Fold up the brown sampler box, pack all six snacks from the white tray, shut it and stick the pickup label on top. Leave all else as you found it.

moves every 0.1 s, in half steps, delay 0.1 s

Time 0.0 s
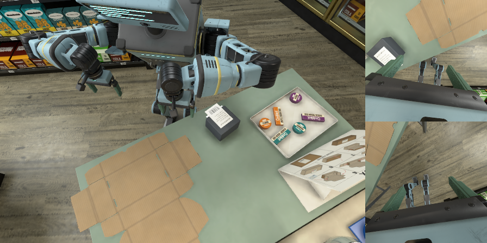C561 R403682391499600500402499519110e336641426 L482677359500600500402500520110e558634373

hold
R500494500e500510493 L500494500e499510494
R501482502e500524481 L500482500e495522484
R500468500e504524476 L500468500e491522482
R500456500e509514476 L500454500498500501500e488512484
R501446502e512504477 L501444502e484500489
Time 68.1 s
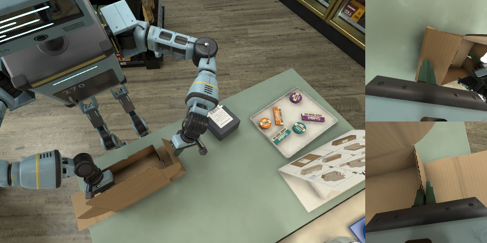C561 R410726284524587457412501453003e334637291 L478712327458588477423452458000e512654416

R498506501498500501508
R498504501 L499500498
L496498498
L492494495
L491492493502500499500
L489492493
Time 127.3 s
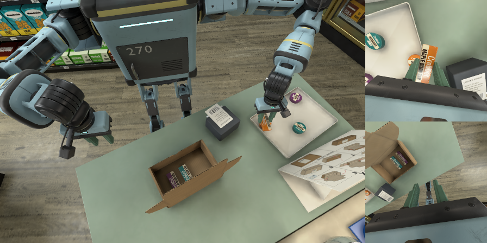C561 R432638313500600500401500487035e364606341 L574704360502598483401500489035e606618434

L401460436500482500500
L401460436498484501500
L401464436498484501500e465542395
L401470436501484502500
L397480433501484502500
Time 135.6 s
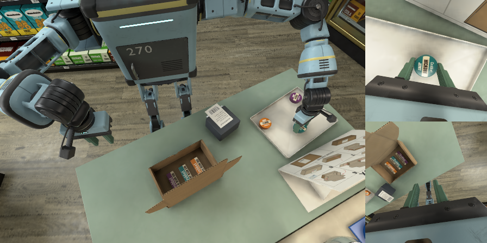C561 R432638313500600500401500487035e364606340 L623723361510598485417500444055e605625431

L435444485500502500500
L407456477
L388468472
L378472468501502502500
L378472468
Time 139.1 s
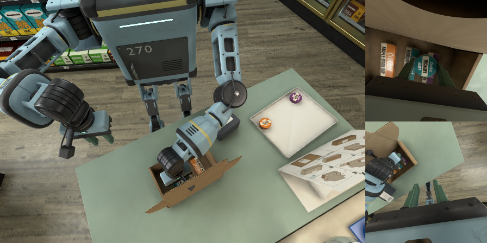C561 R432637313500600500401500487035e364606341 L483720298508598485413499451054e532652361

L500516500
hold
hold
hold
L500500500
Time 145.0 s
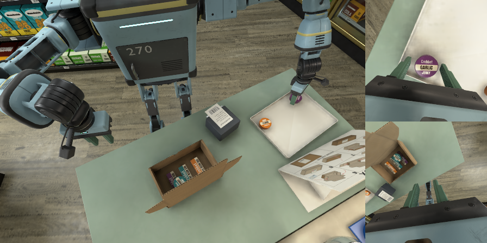C561 R432638313500600500401500487035e364606341 L630727404513598488434499425074e605606447

hold
hold
hold
hold
hold
L499472498
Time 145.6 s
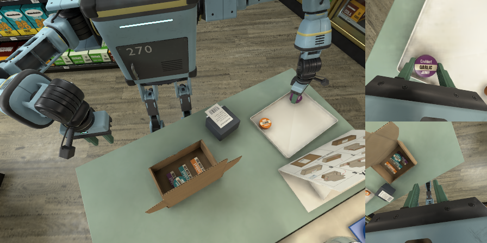C561 R432638313500600500401500487035e364606341 L630727404513598488434499425055e605606447

L494444494
L471434478500502500500
L440440459500506500500
L417450440502506499500e497490514
L403462427500506500500
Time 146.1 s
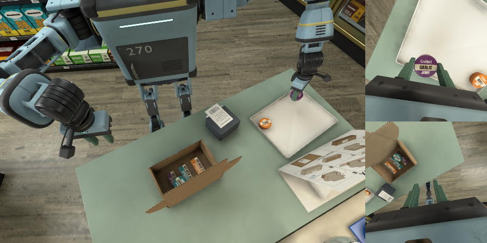C561 R432637313500600500401500487035e364606341 L623714400513598488432500426055e603598451

L397466422500508500500
L395468425501508502500
L396464423500508500500
L396464423500508500500
L397466424500508500500
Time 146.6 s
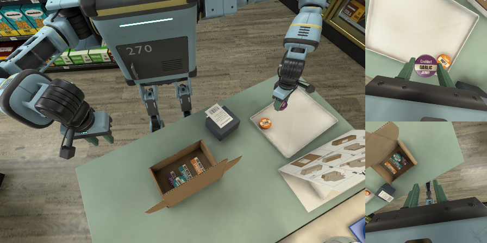C561 R432638313500600500401500487035e364606341 L595704379512598488427500431055e605604447

L396466423498508501500
L396466423498508501500
L396466423500508500500
L393470422500508500500e478572390
L394476421500508500500
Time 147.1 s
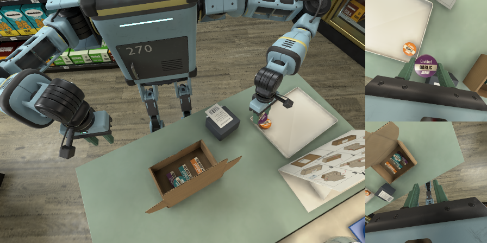C561 R432638313500600500401500487035e364606341 L566694358511598486422500437055e605624427

L394484421500508500500
L393496419500508500500
L393508419500508500500
L395518418498508501500
L395524418498508501500
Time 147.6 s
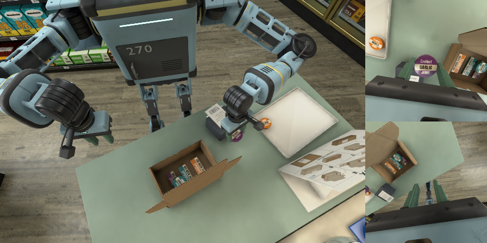C561 R432638313500600500401500487035e364606341 L537691336510599486418501443055e590640394

L396528420498508501500
L398528419498508501500
L404528425498508501500
L421522438498506501500
L443516455498504501500
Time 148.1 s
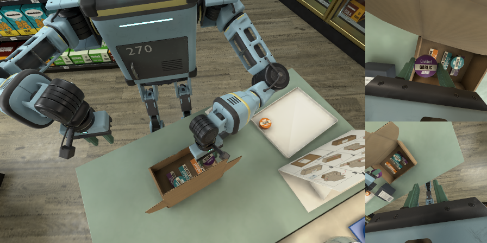C561 R432638313500600500401500487035e364606341 L509698314509599485414500449055e564647371

L471508475
hold
hold
hold
L499524498
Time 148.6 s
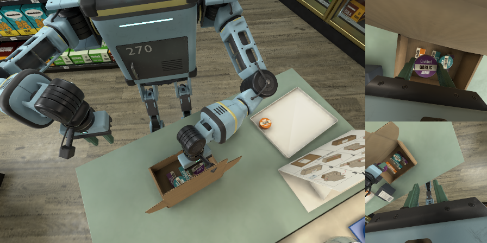C561 R432638313500600500401500487035e364606341 L501700308508598484413500451055e556647366

L499550498
L500568500
L500572500500502500500
L500564500
L500550500
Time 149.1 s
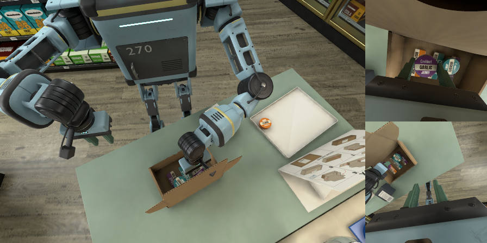C561 R432638313500600500401500487035e364606341 L501714308508598485413500451055e554652368

L502536499
L500528500
L501514502
L501504502
hold
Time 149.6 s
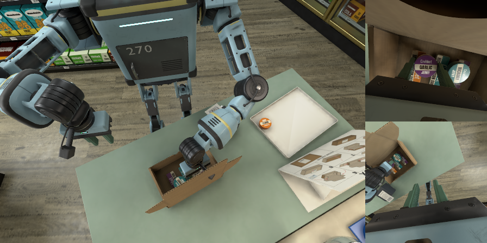C561 R432638313500600500401500487035e364606341 L501723308508598485413500451055e552655369

hold
hold
L500500500500500500510
L500500500500500500509
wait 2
L500496500
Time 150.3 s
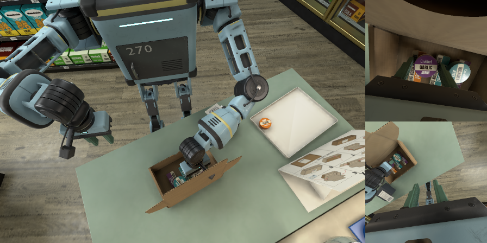C561 R432638313500600500401500487035e364606341 L501723308508598485413500451064e552655369

L500470500
L500440500
L503416505500498500500e521476492
L509408518501492502500
L524422556502484503500
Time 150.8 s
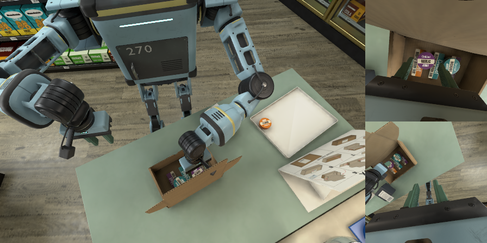C561 R432638313500600500401500487035e364606341 L502709309508598484413499450064e555651368

L541438588502474503500
L553456608505468504500
L557466611505466504500
L568478606505464504500
L584488597505462504500
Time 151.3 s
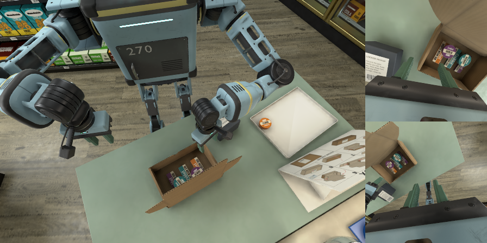C561 R432638313500600500401500487035e364606341 L514694334508599488429497429064e573649379

L599500583503462505500
L608514568504464507500
L616524554506464506500
L617528544505466504500
L617530540502468503500
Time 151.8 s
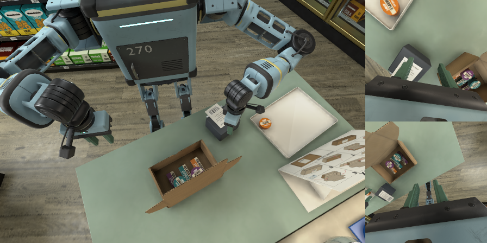C561 R432638313500600500401500487035e364606341 L543697353506600494458497409064e595642406

L618530541503466505500
L620530540503466505500
L617530540503468505500
L614528539502468503500
L608526536502468503500
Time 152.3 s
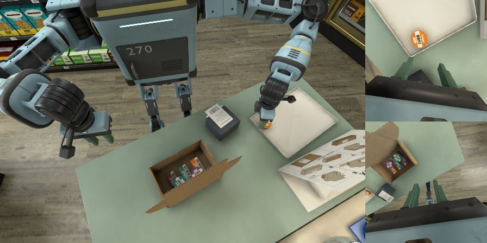C561 R432638313500600500401500487035e364606341 L575706364502600498488498401064e605625429

L590522530502474503500
L564516522501482502500
L532508511
L509502504
L500500500
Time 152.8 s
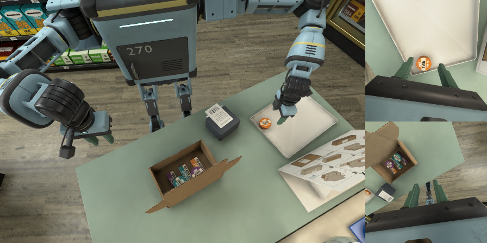C561 R432638313500600500401500487035e364606341 L593710370500600499506499400064e606617436

hold
L497504499501500502511
L486518499
L471534499
L464544498
L467546496
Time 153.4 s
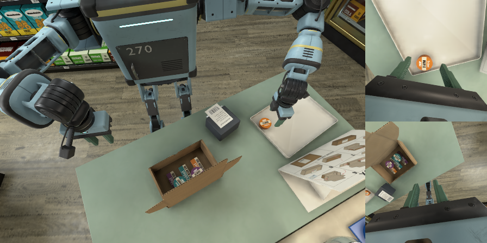C561 R432638313500600500401500487035e364606341 L590714370499600500506500400075e606620435

L480544498
L491540501
L498534501
L500530500
L500518500
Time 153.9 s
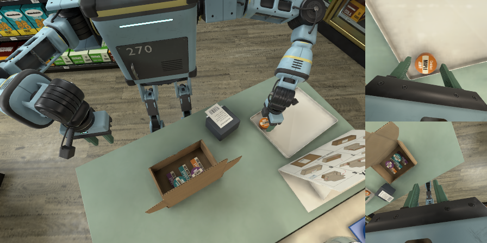C561 R432638313500600500401500487035e364606341 L585725369499600500506500400075e604628431

hold
hold
L500500500499500498477
hold
hold
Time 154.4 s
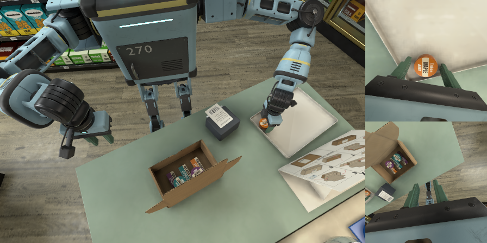C561 R432638313500600500401500487035e364606341 L585727369500600500506500400066e604629431

hold
hold
hold
L500472500
L495446496
L471438482500508500500
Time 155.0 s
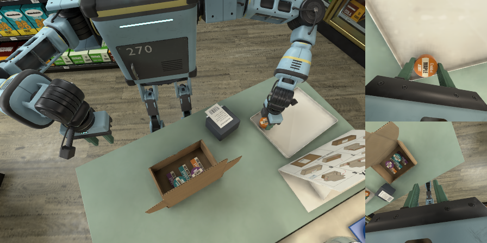C561 R432638313500600500401500487035e364606341 L585723369500600499506499400055e604628431

L442442469503518501500
L417450452503528501500
L400462441500534500500
L392468436500534500500e475556424
L390466437500534500500
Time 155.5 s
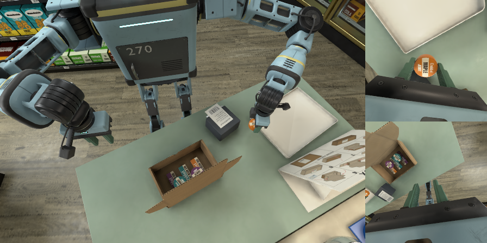C561 R432638313500600500401500487035e364606341 L564710358500600500483500401055e603632424

L392468436500536500500
L390472437500536500500
L389478436500536500500
L389482436498536501500
L389488436498536501500
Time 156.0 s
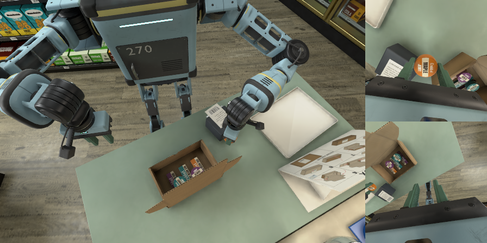C561 R432638313500600500401500487035e364606341 L534702340500600500451500413055e590646398

L388494437500536500500
L388498437500536500500
L389500436500536500500
L389500436498536501500
L394500440498534501500
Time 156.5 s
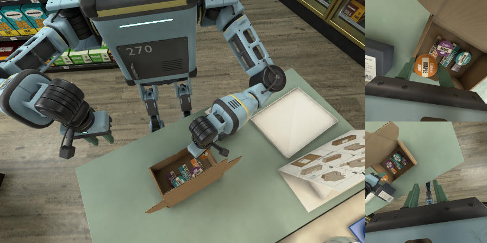C561 R432638313500600500401500487035e364606341 L503701322500600501424501435055e566650373

L415500451498528501500
L440500466498520501500
L470500481
hold
L502500499500500500500
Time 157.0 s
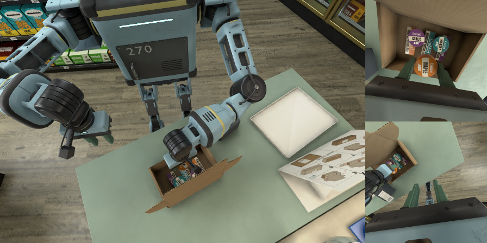C561 R432638313500600500401500487035e364606341 L486701313500600500413500451055e546648362

hold
L500504500
L499524503
L499548505
L498566504501502502500
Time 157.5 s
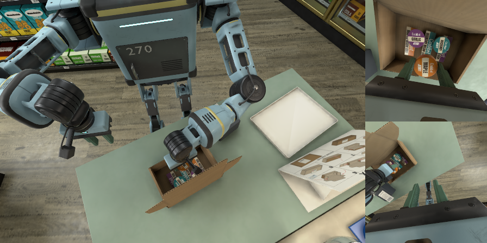C561 R432638313500600500401500487035e364606341 L486704313500600500413500451055e546648362

L498572501
L500564500500500500500
L500550500
L500538500e490520511
L501528502
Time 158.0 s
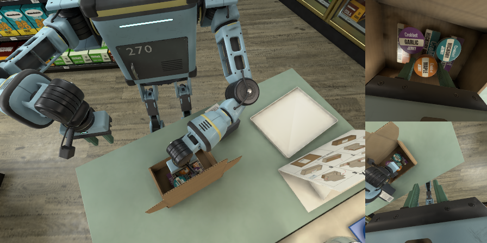C561 R432638313500600500401500487035e364606341 L486721313500600500413500451055e543654365

L500514500
hold
hold
hold
L500500500500500500510
L500500500500500500509
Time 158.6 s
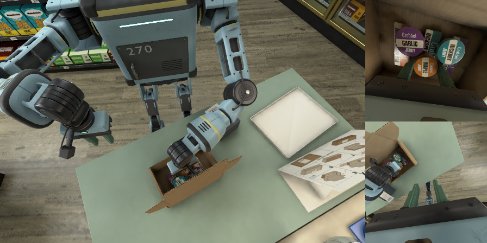C561 R432638313500600500401500487035e364606341 L486723313500600500413500451055e542657366

hold
hold
L500488500
L500466500
L500442500
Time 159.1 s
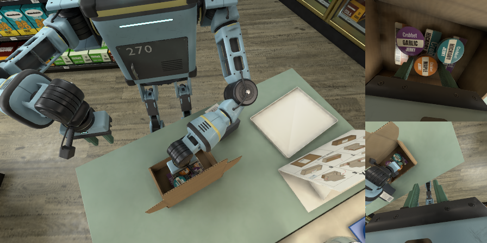C561 R432638313500600500401500487035e364606341 L486722313500600500413500451064e542656366

L500428500
L500428500
L500442500
L500462500
L500482500
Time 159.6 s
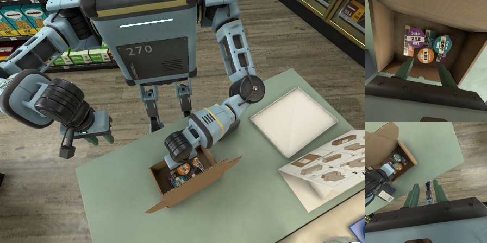C561 R432638313500600500401500487035e364606341 L486704313500600500413500451064e546650363

hold
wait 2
B500498502
B500493507
B499487514
B499480521
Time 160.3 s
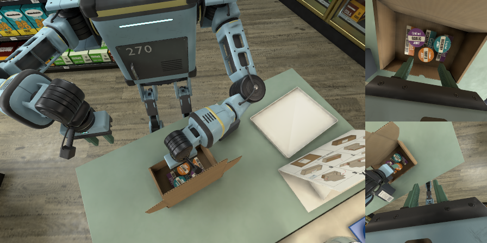C561 R432637313500600500401500486035e363606340 L486703313500600500413500451064e546649363

B499474527
B499470532
B499468534
B499467535
B499467534
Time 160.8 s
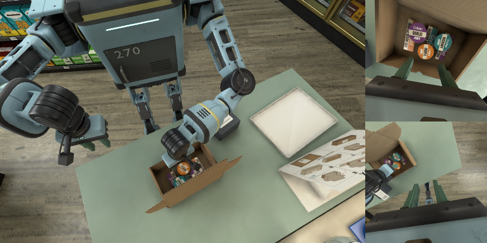C561 R430638309500600500403500475035e359606328 L483703315500600500419500442064e538649371

B499470532
B499474528
B499480522
B499486515
B500493507
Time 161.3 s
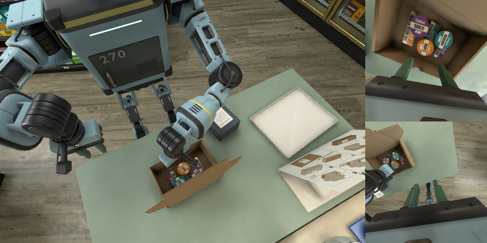C561 R428638304500600500406500465035e356606316 L480703317500600500426500433064e528649378

hold
hold
hold
hold
hold
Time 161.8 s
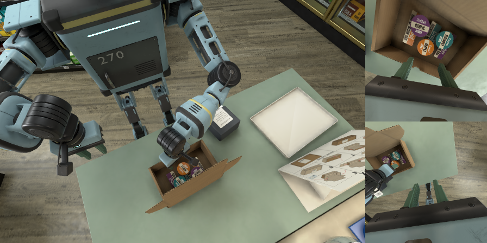C561 R428638303500600500407500464035e355606314 L481703317500600500427500432064e527649379

hold
hold
R503502498500502500497 L503496501500498500468
R512514486503516498500e506490499 L521480504499488503500
R524530470508534498500e515492498 L543460509501474506500
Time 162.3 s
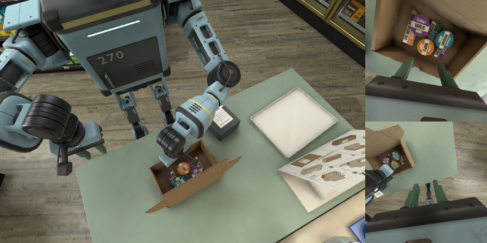C561 R428638303500600500407500464034e356606314 L480703317500600500427500431060e527649379

R540544453512554497500e532510495 L568440516502462511500
R551556441515568494500 L582424516501452513500
R555562437516574492500 L588418519503448512500
R556564434518576494500 L590414518503446512500
R555564432516576495500 L588414519504448514500
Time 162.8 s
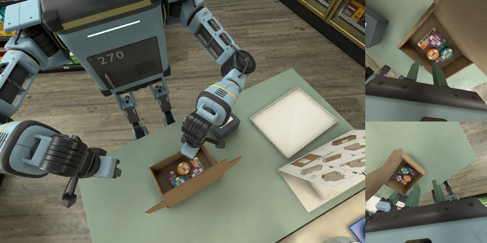C561 R439650290507599511401506516032e365610313 L499686321490600499458495410032e542644388

R557564431515576494500 L590416518504446514500e554460544
R556562434515574494500 L595424511502442515500e551452542
R553558436515570494500 L597438498502440515500
R541546448510556494500 L592480471502438515500
R530534464507540496500 L582526446502440515500
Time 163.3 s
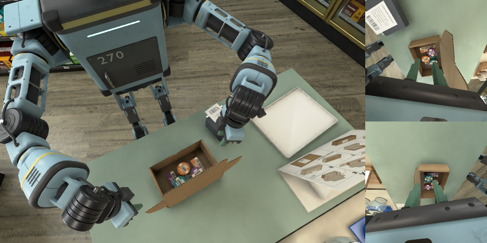C561 R454667272522596517435502576032e385618314 L525664324478597493511495401032e556633399

R515518479503522498500 L560542445503452512500
L540536458502466508500
L519520477499482503500
L505508492
hold
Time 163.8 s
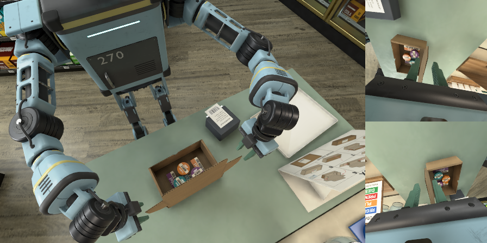C561 R458671267527595515451500587032e392619316 L539671312473595485549501413032e554634397

hold
hold
hold
hold
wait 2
R505518501 L497518495
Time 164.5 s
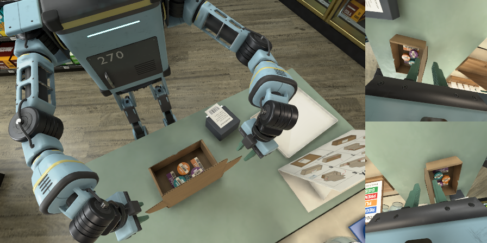C561 R458671267527595515451500587032e392619316 L539671312473595485549500413032e554634397

R511534503 L495534491
R514542503 L492542491
R511536503 L491536493
R507522503 L493522497
L497508499
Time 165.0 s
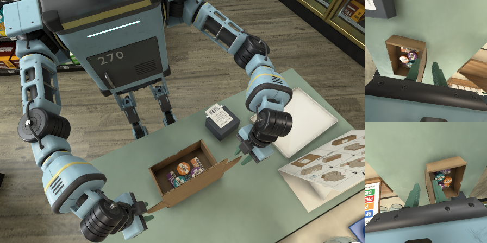C561 R461679268527595515451500587032e395623317 L538679311473595485549500413032e552638396

hold
hold
R497498499500500500468 L500498500500500500469
R497496499 L503494501
hold
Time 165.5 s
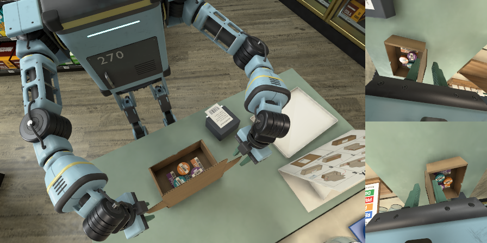C561 R461680268527595515451500587030e395623318 L537680311473595485549500413028e552638396

R501498502500502500500 L498498501500496500500
R499500505500516500500 L496500505500484500500
R496498512500532500500 L491500512500470500500
R493498523500546500500 L484500516500454500500
R494498529500558500500 L479498520500440500500
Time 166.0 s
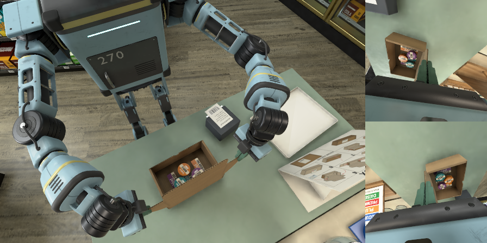C561 R460679269528595512462500592002e389624316 L537680312475595482559500419002e554639399

R498498532500568500500 L473498521500432500500
R502498534500574500500 L469498518500426500500
R505498536502574499500 L466498513500426500500
R510498536502574499500 L466498509501426502500
R515498533502576499500e508504502 L464500503501424502500
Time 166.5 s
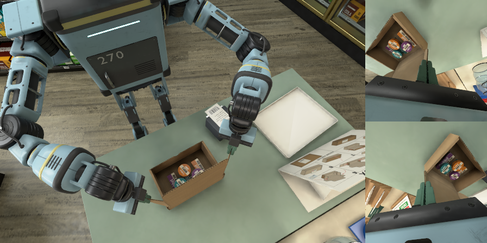C561 R460679278530595492524501597002e373625314 L530679317492595470595499470002e556643406

R520500530503578501500e523506503 L464500498500422500500
R523500526502572499500 L466500494500428500500
R520502521502564499500 L473502493498436501500
R518498515500556500500 L479498492498446501500
R515498510500546500500 L483498491498456501500
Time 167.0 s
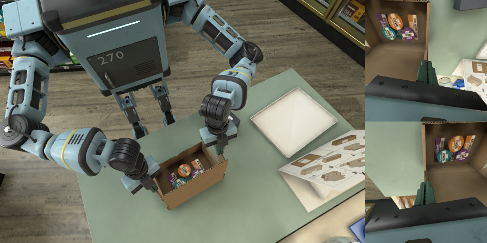C561 R465679286519595475580500561002e379625314 L520679316512595472593500537002e549647398

R505504513500532500500 L485504502497468499500e489498486
R494510522498518497500 L486512515495480499500e503498505
R484518528495510496500 L485518525491490496500
R479522531492506495500 L485522533490496494500
R477530532491502493500 L484530535490498494500
